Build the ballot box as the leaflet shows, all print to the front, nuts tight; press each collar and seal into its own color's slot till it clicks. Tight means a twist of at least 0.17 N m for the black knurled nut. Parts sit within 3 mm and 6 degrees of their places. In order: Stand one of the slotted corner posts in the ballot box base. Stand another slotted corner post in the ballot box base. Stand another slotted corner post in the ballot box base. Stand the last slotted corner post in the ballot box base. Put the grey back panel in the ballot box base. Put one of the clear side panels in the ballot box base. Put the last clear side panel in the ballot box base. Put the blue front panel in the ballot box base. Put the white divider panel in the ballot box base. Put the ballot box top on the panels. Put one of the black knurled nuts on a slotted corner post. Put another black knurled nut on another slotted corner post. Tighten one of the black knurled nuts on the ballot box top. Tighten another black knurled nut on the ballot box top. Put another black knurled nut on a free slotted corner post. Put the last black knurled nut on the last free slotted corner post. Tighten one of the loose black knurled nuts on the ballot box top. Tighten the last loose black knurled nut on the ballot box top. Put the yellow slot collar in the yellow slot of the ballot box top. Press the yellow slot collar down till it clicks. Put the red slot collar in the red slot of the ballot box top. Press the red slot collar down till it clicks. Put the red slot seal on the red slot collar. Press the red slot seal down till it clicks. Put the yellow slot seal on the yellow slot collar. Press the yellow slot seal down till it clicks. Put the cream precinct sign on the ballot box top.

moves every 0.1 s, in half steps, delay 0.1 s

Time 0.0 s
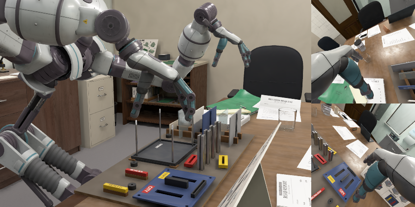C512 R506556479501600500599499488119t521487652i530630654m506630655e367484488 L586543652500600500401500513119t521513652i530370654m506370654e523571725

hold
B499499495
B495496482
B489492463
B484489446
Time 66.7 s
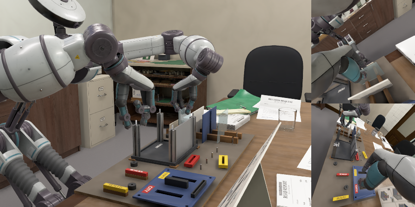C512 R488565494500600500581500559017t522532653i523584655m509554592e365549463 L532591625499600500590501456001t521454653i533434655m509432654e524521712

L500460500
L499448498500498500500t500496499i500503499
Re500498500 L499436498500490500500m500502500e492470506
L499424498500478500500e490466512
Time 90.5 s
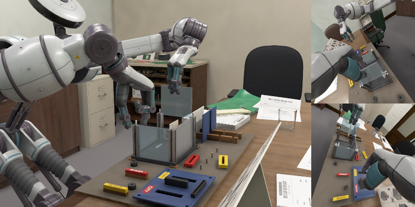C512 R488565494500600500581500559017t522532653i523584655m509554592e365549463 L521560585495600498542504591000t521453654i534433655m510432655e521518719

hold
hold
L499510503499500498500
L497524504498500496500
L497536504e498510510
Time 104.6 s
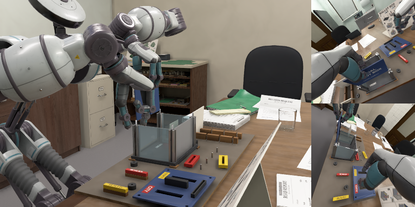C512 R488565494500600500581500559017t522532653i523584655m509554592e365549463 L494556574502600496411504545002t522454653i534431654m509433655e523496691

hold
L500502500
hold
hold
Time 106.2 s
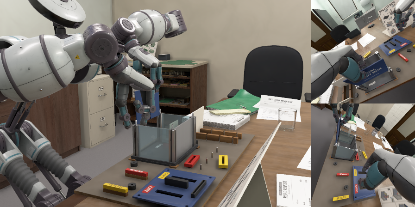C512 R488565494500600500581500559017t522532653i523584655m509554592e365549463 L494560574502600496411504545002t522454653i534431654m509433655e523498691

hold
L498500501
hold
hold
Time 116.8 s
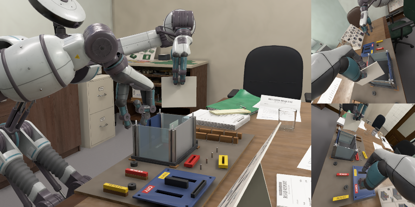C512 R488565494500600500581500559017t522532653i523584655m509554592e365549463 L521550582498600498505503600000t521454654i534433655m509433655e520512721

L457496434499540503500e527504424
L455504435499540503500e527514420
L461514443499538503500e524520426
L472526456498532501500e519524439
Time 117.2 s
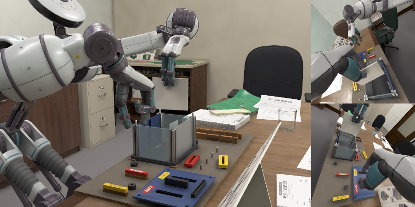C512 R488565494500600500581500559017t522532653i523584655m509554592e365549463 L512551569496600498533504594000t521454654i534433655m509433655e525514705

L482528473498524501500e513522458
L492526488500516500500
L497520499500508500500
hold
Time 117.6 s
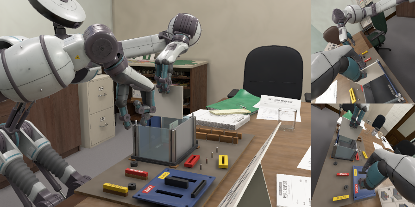C512 R488565494500600500581500559017t522532653i523584655m509554592e365549463 L510556565496600498545504589000t521454654i534433655m509433655e527518699

Lt500492498m500503499
hold
hold
Lt501494498i499503499m500504498
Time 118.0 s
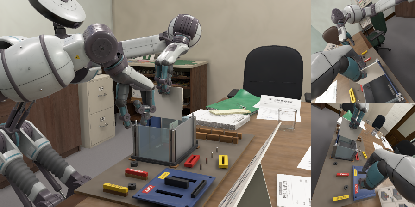C512 R488565494500600500581500559017t522532653i523584655m509554592e365549463 L510556565495600498545504589000t521453654i534433655m509433656e527518700

hold
hold
hold
hold
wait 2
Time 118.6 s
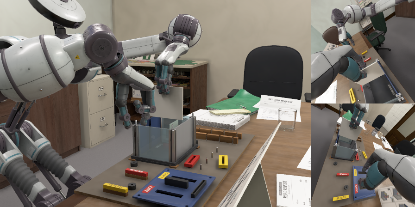C512 R488565494500600500581500559017t522532653i523584655m509554592e365549463 L510556565495600498545504589000t521454654i533433655m509433655e527518700

hold
hold
L500506496501500502500
L501510493
L500510496501502502500
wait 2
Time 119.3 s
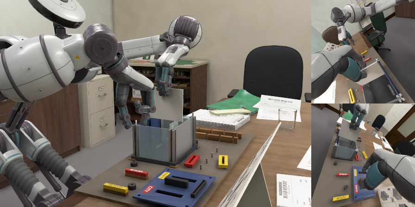C512 R488565494500600500581500559017t522532653i523584655m509554592e365549463 L510558564494600498545504589000t521454654i533433655m509433655e527519699

L500498500
hold
hold
hold
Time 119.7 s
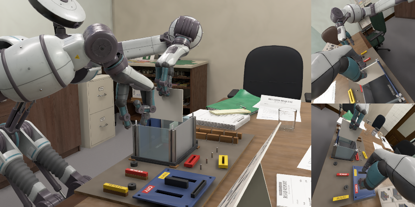C512 R488565494500600500581500559017t522532653i523584655m509554592e365549463 L510558564494600498545504589000t521454654i533433655m509433655e527520699

L500500500500498500500
hold
L500502500
L500504500
L504504498
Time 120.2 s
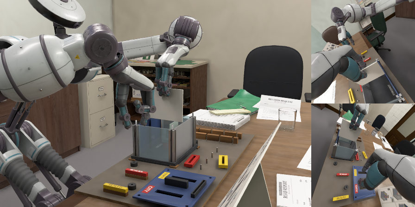C512 R488565494500600500581500559017t522532653i523584655m509554592e365549463 L510558564494600498544504589000t521454654i533433655m509433655e527520699

L505502497
L504504498
L500508500
L496510502499500498500
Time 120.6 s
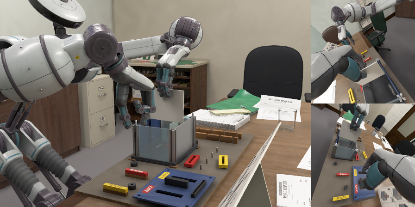C512 R488565494500600500581500559017t522532653i523584655m509554592e365549463 L511559564494600498544504589000t521454654i533433655m509433655e527520698

L495510503
L496506502499500498500
hold
hold
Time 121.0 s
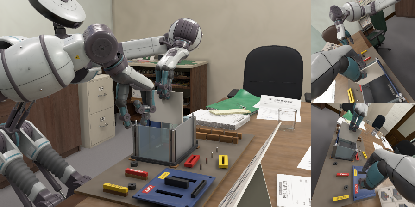C512 R488565494500600500581500559017t522532653i523584655m509554592e365549463 L510561564495600498545504589000t521454654i533433655m509433655e527521699

hold
hold
L498510501499500498500
L496522502e499502507
L497536504
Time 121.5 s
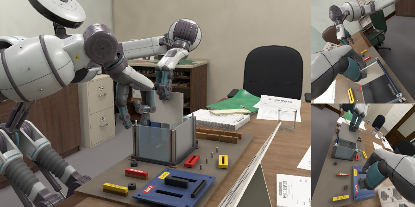C512 R488565494500600500581500559017t522532653i523584655m509554592e365549463 L510563564496600497545504589000t521454654i533433655m509433655e527521700

L499542503
L501550502
L500552500e502522504
L500554500e502522504
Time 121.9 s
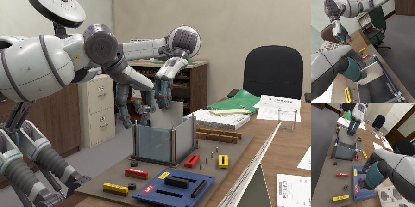C512 R488565494500600500581500559017t522532653i523584655m509554592e365548463 L510571565496600497545504589000t521454654i533433655m509433655e528525700

L500554500e502522499
L500552500e501520502
L500550500
L500542500
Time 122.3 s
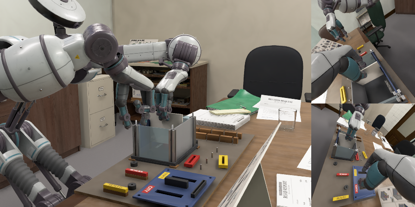C512 R488565494500600500581500559017t522532653i523584655m509554592e365548463 L510583565496600497545504589000t521454654i533433655m509433655e528530701

L498534501
L500522500499502498500
L500514500
hold
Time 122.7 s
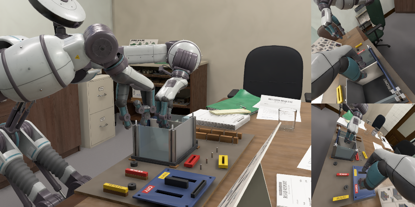C512 R488565494500600500581500559017t522532653i523584655m509554592e365548463 L510588565497600497545504589000t521454654i533433655m509433655e528533701

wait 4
L500502500t500497499i500502499m500502499
Lt500499500i500501500m500501500
Lt500501500i500499500m500499500
hold
Lt500501500i500498500m500498500
Lt500501500i500498500m500498500
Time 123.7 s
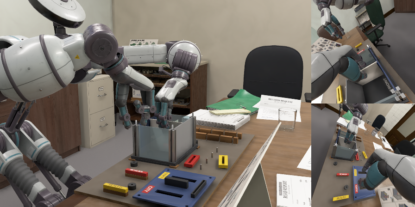C512 R488565494500600500581500559017t522532653i523584655m509554592e365548463 L510589565497600497545504589003t521455654i534432655m509432655e528533701

Lt500505500i500495500m500495500
Lt500507500i500491500m500491500
hold
Lt500502500
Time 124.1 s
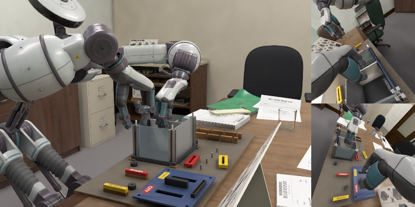C512 R488565494500600500581500559017t522532653i523584655m509554592e365548463 L510589565497600497545504589017t521461654i534424655m509424655e528533701

hold
Lm500500499
Li500500499
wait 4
Rt499495501i500507501m499500505
Rt499482503i499522503m498506527
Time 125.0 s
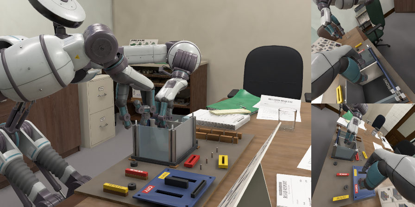C512 R488565494500600500581500559018t522531653i523585655m509554593e365548463 L510589565497600497545504589018t521461654i534422654m509423654e528533701

Rt500467501i506535501m498533552
Rt501463498i507533498m500558552
Rt501471496i509522497m502568533
Rt500484497i507513497m502541510
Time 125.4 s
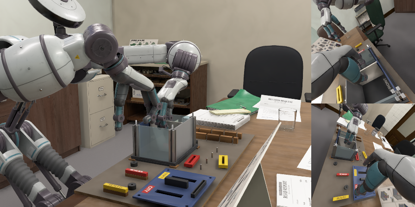C512 R488565494500600500581500559091t522497654i528621656m507596650e365548463 L510589565497600497545504589018t521461654i534422654m509423654e528533701

Rm501523501
hold
hold
R510510497500496500500t500502501i500498501m500497500 L500488500
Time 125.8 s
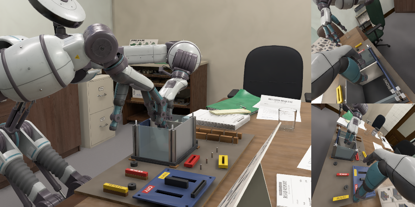C512 R488565494500600500581500559119t521486652i534630654m509630654e365548463 L510589565497600497545504589018t521461654i534422654m509423654e528533701

R520524495500492500500t500505501i500494501m500492500 L500472500
R539548492500482500500t500508501i500491501m500489500 L502456499500498500500e499476498
R552566488500474500500t500510501i500491500m500489500 L504448503e498472505
R564580486500468500500t500512501i500491500m500489500 L515440522500492500500e493468521
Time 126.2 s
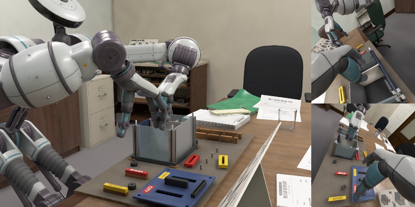C512 R494571492500600500576500566109t521491653i534622655m509621654e369551464 L510582565497600497545504589018t521461654i534422654m509423654e528531701

R568584484499468498500i500490499m500489500 L530440543500488500500e487472546
R568580484499468498500i500489500m500489500 L546450566502484499500e481476570
R564578486499468498500t500502498i500489500m500489500 L556468582502482499500e476488579
R556568488499472498500t500505499i500490500m500489500 L564478589502482499500e472498587
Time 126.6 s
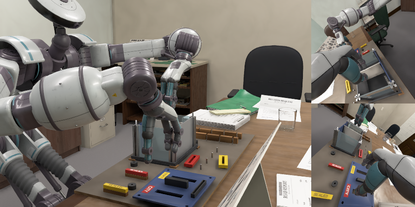C512 R509590489501600501556499583083t521503654i534607655m509605654e389560468 L518571577498600497535503594018t521461654i534422654m509423654e524525714

R547558490498476501500t500508500i500489500m500489500 L565486591502482499500e469502587
R532538493498484501500t500510500i500489500m500489500 L563490592502482499500e466500581
R520522495497490499500t500511500i500489500m500489500 L562490590502482499500e466498575
R507508496t500510500i500489500m500489500 L564490589502482499500
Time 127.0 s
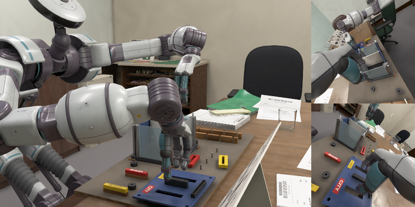C512 R516598487501600501545499589058t521513653i534593655m509591654e399563471 L531568595499600497523503597018t521461654i534422654m509423654e517525731

Rt500510500i500489500m500495500 L562492590503482501500
Rt500511500i500495500m500495500 L564490589502482499500e464502562
Rt500511500i500496500 L564492589502482499500
Rt500511500 L562492590504482498500
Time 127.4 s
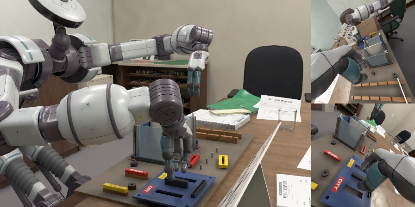C512 R516599487501600500545499589037t522526654i534584655m509584654e399564471 L544567613499600498510502599018t521461654i534422654m509423654e510526744

Rt500506499i499494499m500496499 L560492586504484498500
Rt500501500i500499500m500499500 L552492575502486499500e472500538
Rt500502500 L543494561502488499500
Rt500509498i500498499m500497499 L529496541502490499500
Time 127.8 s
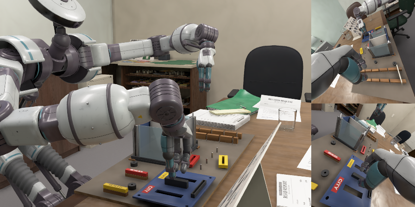C512 R516599487501600500545500589029t522532653i533581654m509581654e399564471 L554565628500600499501501600018t521461654i534422654m509423654e505527751

Rt501519495i499492498m500492497 L519496524
Rt500499500i500501500m500501500 L509498509
Rt500493502
Rt499490503 L500500500
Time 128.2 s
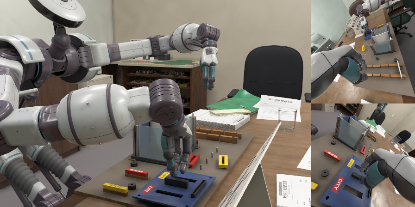C512 R516599487501600500545500589022t522537652i533580654m509580654e399564471 L557565632500600499498501600018t521461654i534422654m509423654e503528754

hold
hold
hold
R502506499
R502510499
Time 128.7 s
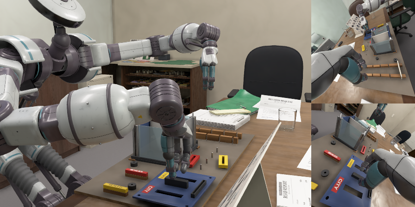C512 R517599487501600500545500589028t521534653i534582654m509582654e399564471 L557565632500600500498500600018t521461654i534422654m509423654e503527754

R500518500
R500520500
R500524500
R500524500
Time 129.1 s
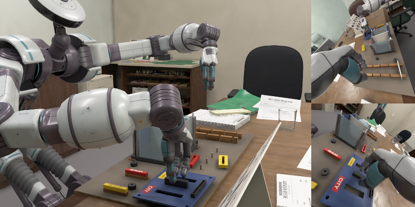C512 R517603487501600500545499589028t521534653i534582654m509582654e399565472 L557565632500600500498500600018t521461654i534422654m509423654e503527754

R500520500
R500514500
hold
hold
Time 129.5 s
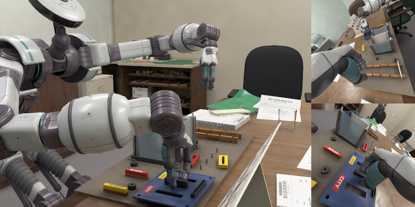C512 R517606487501600500545499589028t521534653i534582654m509582654e399567472 L557565632500600500498500600018t521461654i534422654m509423654e503527754

R500500500
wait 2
Rt500505500i500498501m500497501
Rt500506500i500496501m500496501
Rt500506500i500495500m500495500
